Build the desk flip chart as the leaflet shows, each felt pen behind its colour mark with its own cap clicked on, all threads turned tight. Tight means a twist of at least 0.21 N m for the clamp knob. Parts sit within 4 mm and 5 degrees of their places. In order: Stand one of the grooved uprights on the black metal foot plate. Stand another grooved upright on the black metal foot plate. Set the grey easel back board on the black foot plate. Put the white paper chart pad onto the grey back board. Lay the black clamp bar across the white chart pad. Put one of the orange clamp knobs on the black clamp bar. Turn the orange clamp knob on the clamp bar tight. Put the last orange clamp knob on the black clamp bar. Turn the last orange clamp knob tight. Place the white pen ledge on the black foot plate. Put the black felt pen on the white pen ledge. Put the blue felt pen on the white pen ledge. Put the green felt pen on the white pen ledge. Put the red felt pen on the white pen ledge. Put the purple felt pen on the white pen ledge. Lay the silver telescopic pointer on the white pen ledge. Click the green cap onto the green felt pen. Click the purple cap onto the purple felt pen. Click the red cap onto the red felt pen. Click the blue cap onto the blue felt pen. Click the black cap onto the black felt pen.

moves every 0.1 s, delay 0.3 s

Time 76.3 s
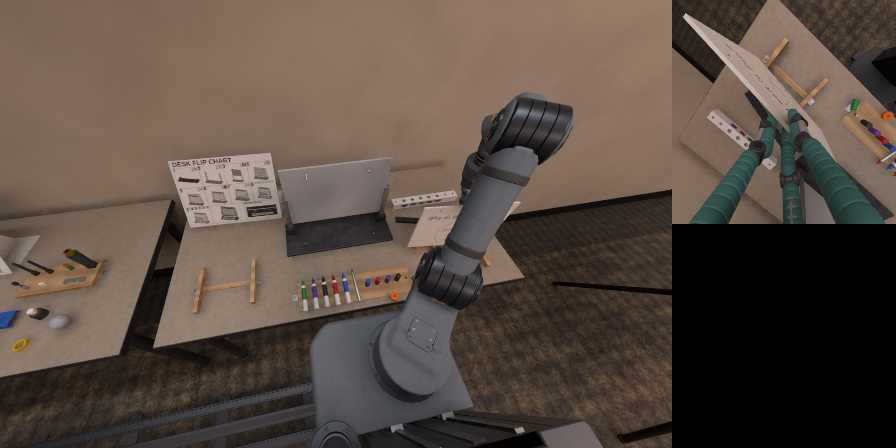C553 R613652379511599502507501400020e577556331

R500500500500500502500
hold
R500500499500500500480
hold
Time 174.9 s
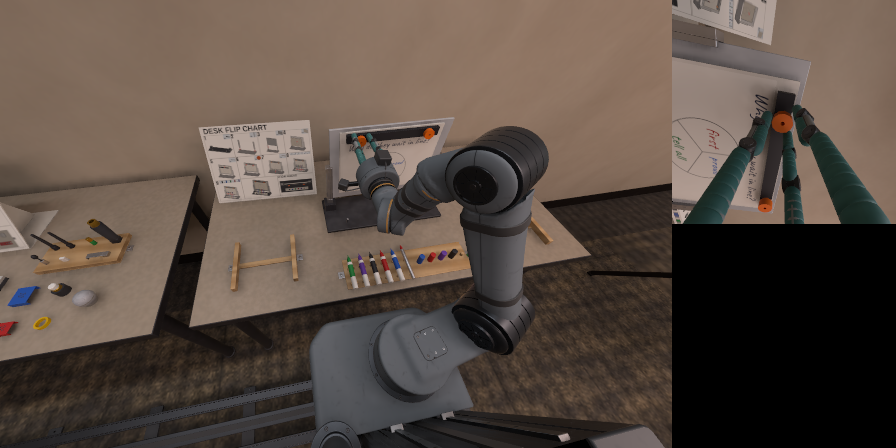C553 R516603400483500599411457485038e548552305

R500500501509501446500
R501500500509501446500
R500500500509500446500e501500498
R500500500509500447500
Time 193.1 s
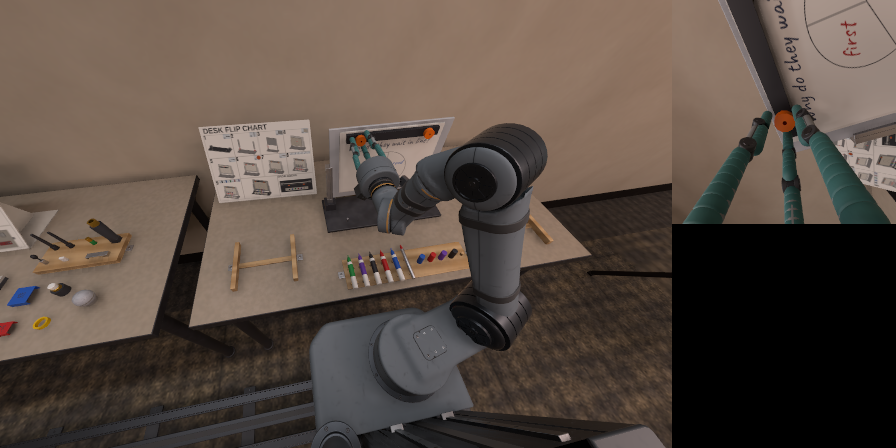C553 R517603400483500599547588508038e548552305

R500499499508500459500e500501499
R499500500504500480500
hold
hold
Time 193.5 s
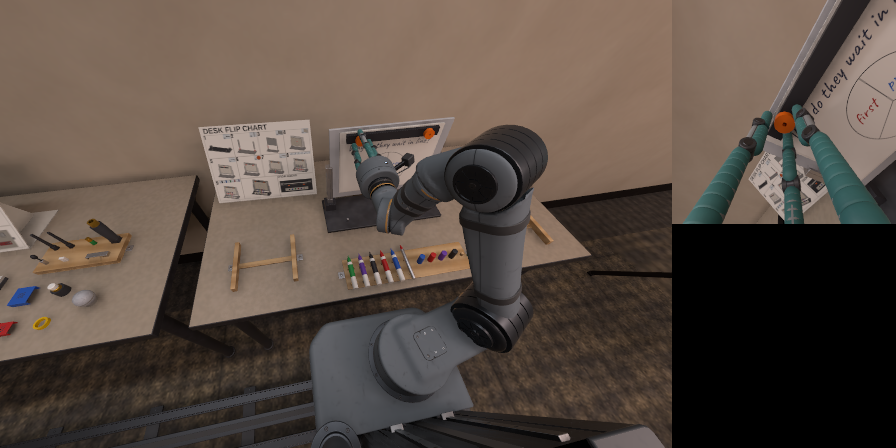C553 R517603401484500599596523516038e547552305

hold
hold
hold
R501501501
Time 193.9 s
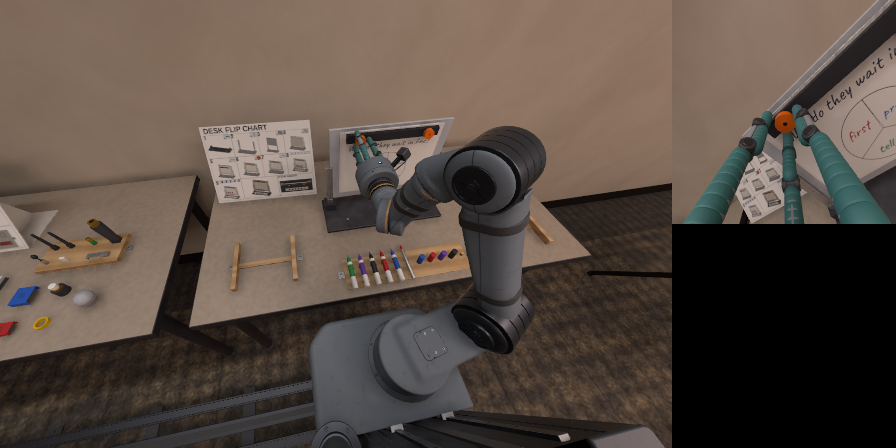C553 R516603400484500599599506516038e547552305

hold
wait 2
R500500500500500500462
hold
hold
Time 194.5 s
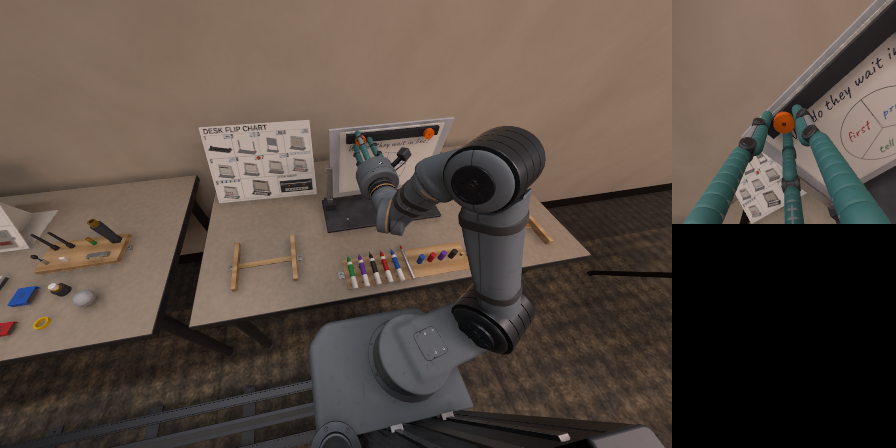C553 R517604401484500599599506516038e547553305

hold
hold
hold
R501499500498500512500
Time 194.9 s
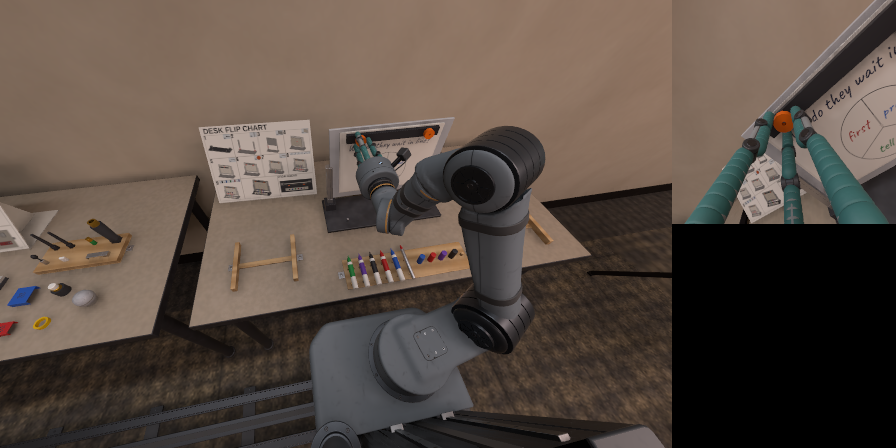C553 R516604401484500599598506516031e547553305

R501499500494500534500
R501499500491500549500
R501499499491500554500
R501499499491500555500
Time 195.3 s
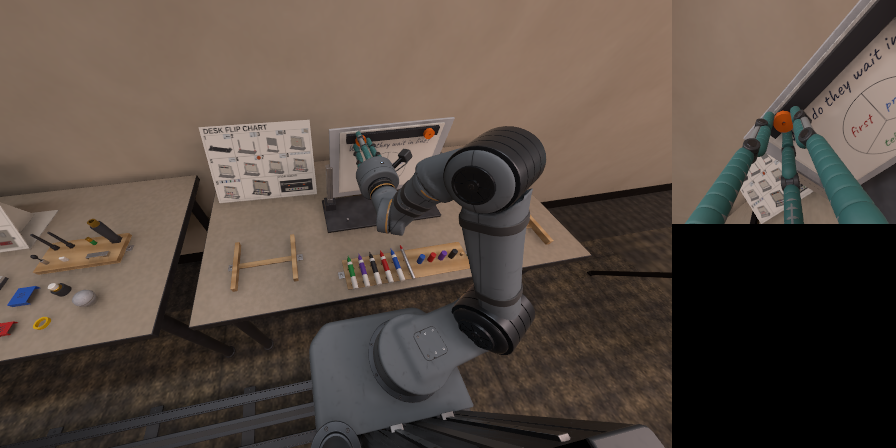C553 R517604401484500599594529516031e548553305

R501499500491500555500
R500499500491500554500
R501499500491500554500
R501499500491500554500
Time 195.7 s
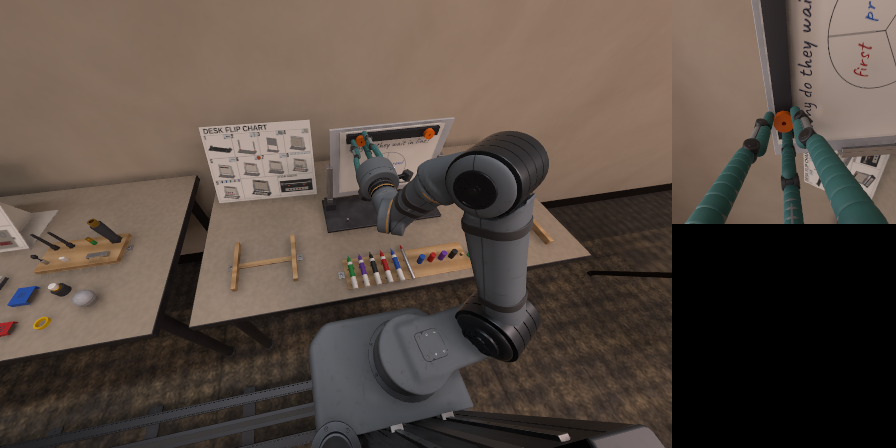C553 R516604401483500599541591507031e548554303

R501499500491500554500
R500499500491501554500
R500499500491501554500
R501499500491500554500e500499502
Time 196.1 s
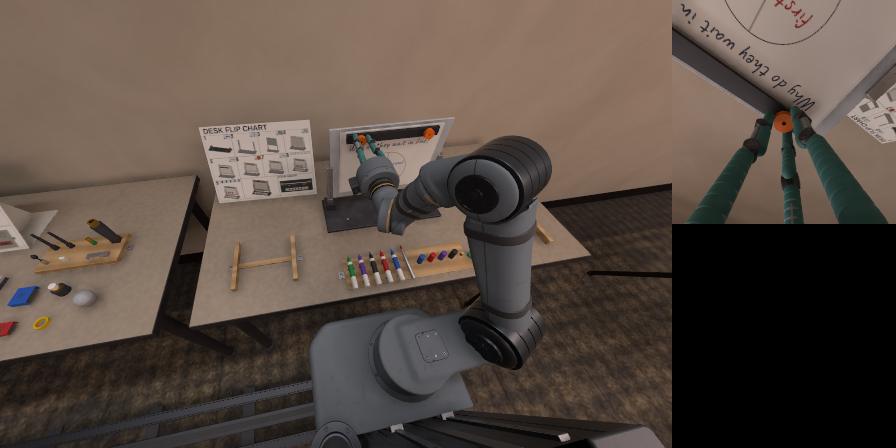C553 R517604401483500599461592493031e549554302

R501499499491500554500
R500499500491500554500
R501499500491500554500e500500501
R501499500491501554500
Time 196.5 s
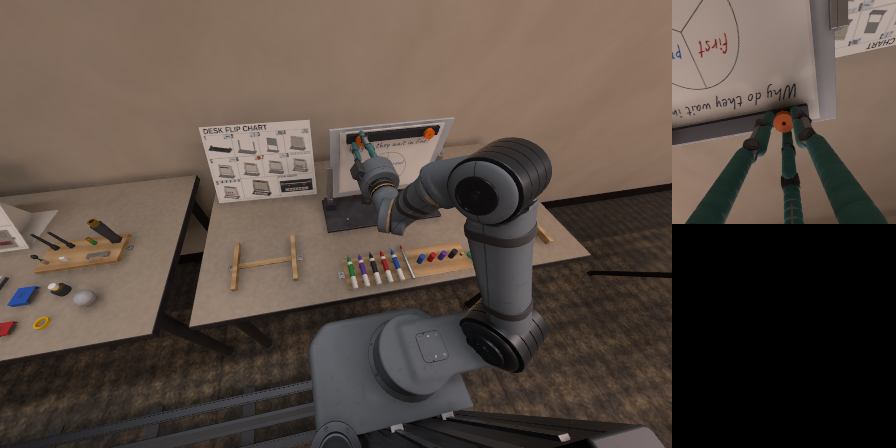C553 R517604400483500599407532484031e549554302

R500499500490501554500
R501499499491500554500e500500501
R501499499491500553500
R500499501491501554500
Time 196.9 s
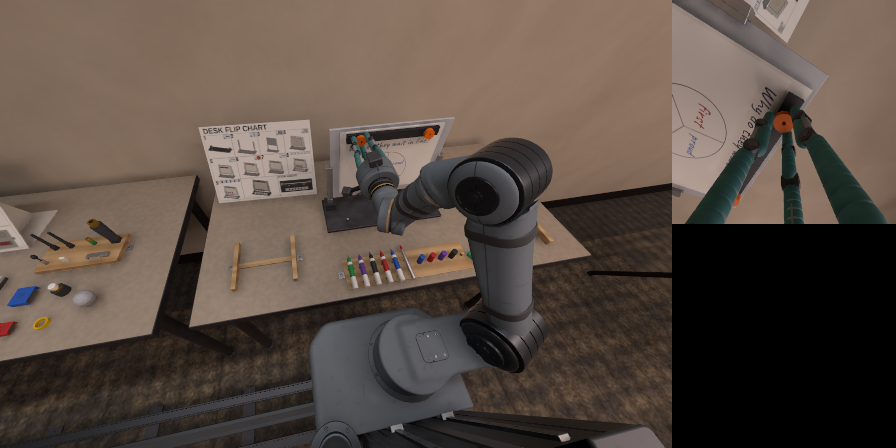C553 R516604401483501599409460485031e549554302

R500499500491501554500e498500502
R500499499491500554500
R500499500491501554500
R500499499491501554500e498500501
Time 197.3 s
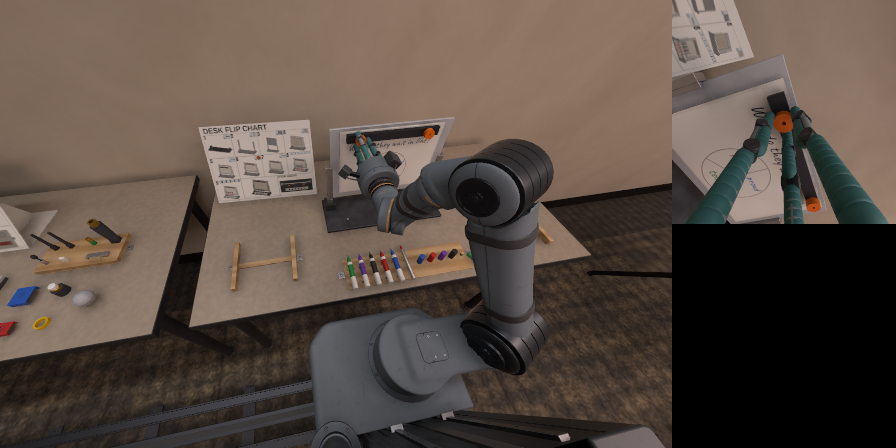C553 R516604401483500599478403496030e548554302

R500499499491501554500
R500499500490501554500
R500499499490501554500
R500499499493501541500
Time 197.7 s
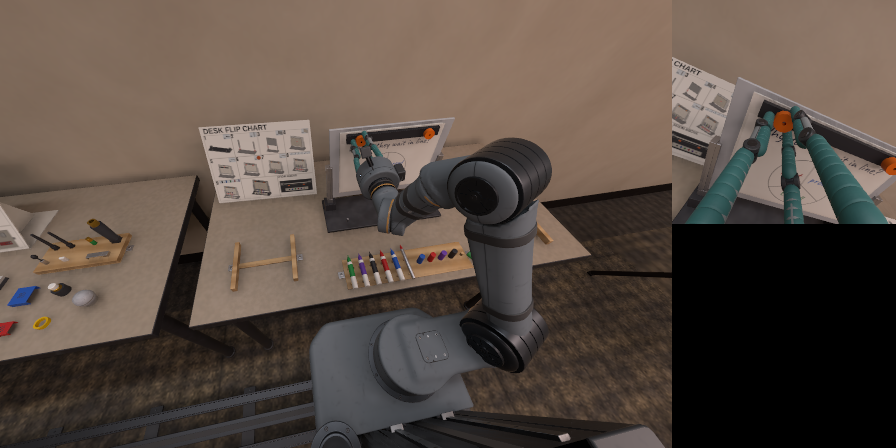C553 R516604401483500599557418510031e548555302

R500499500497500519500
R500499499499500505500
hold
hold
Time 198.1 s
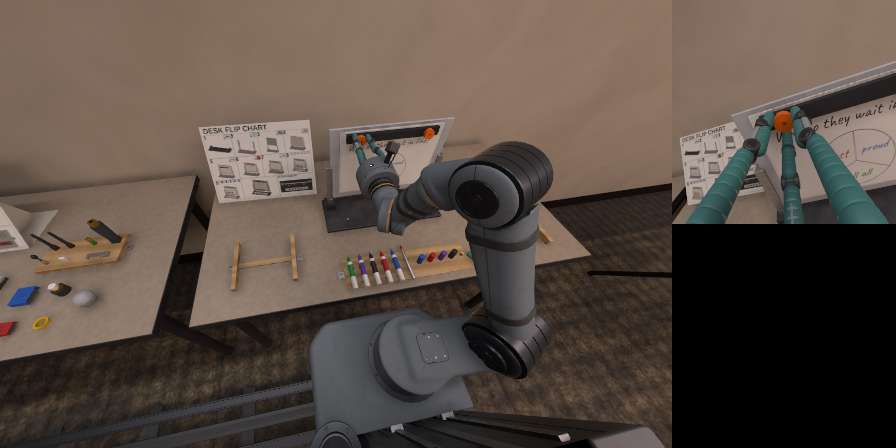C553 R516604401483500599592464516030e549555301

hold
hold
hold
R500498499
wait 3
R500498498500501500510
R500498498500501500507
hold
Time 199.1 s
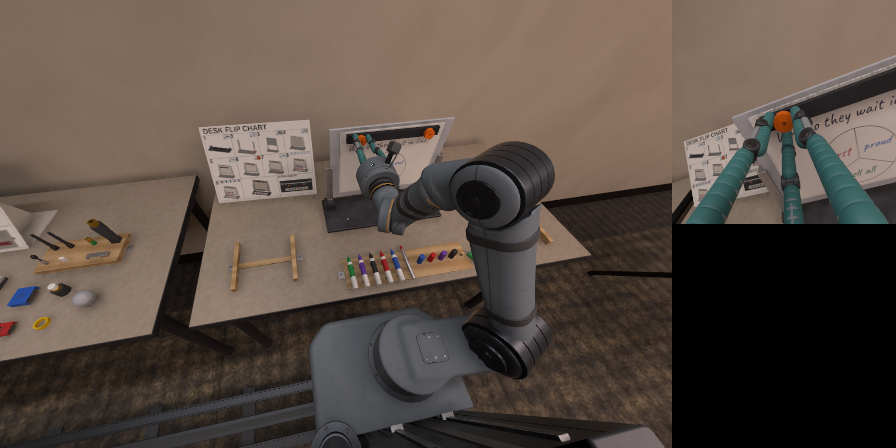C553 R516604401483500599592464516030e549555301

hold
R499501500502500489500
R499501500506499468500
R500501500508500454500
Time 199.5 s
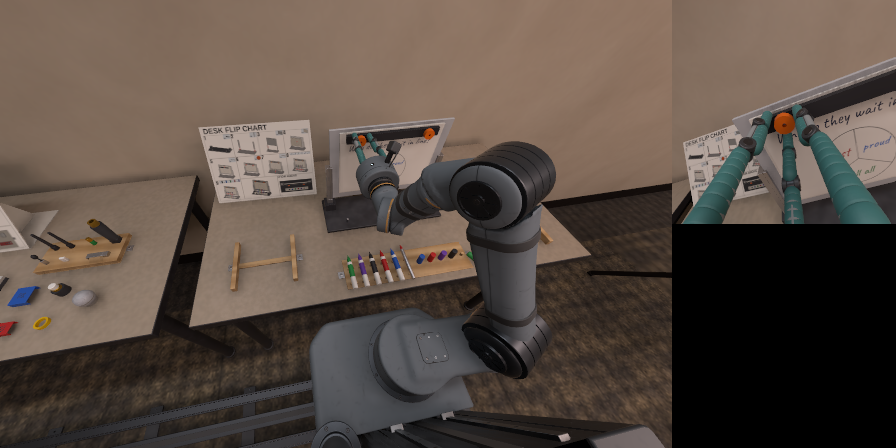C553 R516603400484500599592464515038e549555300

R501501501509500450500
R501500500509500449500
R500500500509500449500
R500500500509500450500
